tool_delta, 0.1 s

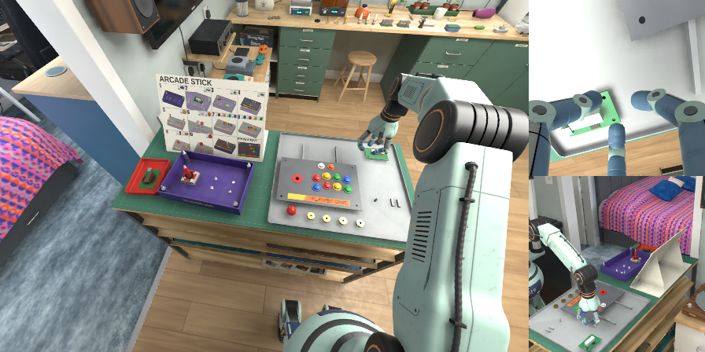R 411 596 539, -1 100 0, -53 0 85, 33, tips 0 -25 146, 21 12 146, -22 12 146. Base. Camera 673, 0 83 56, 100 0 0

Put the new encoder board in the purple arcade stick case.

R466492503500499516499t500500500i499500500m499500500 B500500500
